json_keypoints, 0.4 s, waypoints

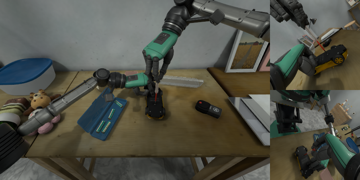R 552 -40 181, -4 -3 -100, -67 74 0, 4, tips 15 38 124, 23 57 125, 6 57 124, -10 43 56, -22 42 51. L 605 -30 51, 11 -58 -81, -12 80 -59, 0, tips 21 -44 80, 17 -48 125, 6 -44 75, -10 -40 66, -22 -38 60. Base. Head 5 25. Camera 223 8 417, 74 7 -67, 8 -100 -2
{"right": {"points": [557.4, -36.4, 300.8, 560.1, -49.4, 180.9, 544.2, -31.6, 181.0], "thumb": [15.2, 38.0, 123.6], "index": [23.0, 56.7, 125.0], "middle": [6.3, 57.2, 124.3], "ring": [-10.5, 42.6, 56.0], "little": [-22.0, 41.7, 50.6]}, "left": {"points": [591.9, 39.8, 148.0, 603.9, -21.9, 45.3, 606.3, -37.9, 57.1], "thumb": [21.2, -44.2, 80.4], "index": [17.1, -48.1, 124.6], "middle": [5.8, -43.8, 74.6], "ring": [-10.2, -40.1, 66.2], "little": [-22.3, -38.5, 59.7]}, "base": [0.0, 0.0, 0.000], "head": [0.081, 0.429]}

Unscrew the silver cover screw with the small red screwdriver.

{"right": {"points": [557.8, -36.2, 301.2, 558.6, -46.7, 181.2, 546.0, -31.2, 181.4], "thumb": [16.2, 46.5, 120.3], "index": [22.1, 52.0, 123.3], "middle": [6.1, 53.6, 122.7], "ring": [-10.7, 42.8, 55.9], "little": [-21.2, 40.9, 51.1]}, "left": {"points": [591.8, 39.5, 145.2, 603.5, -21.9, 42.3, 605.9, -37.9, 54.1], "thumb": [21.6, -44.2, 80.6], "index": [17.1, -45.0, 123.6], "middle": [5.8, -43.7, 74.5], "ring": [-10.1, -39.9, 66.7], "little": [-22.3, -38.5, 59.6]}, "base": [0.0, 0.1, 0.000], "head": [0.078, 0.429]}
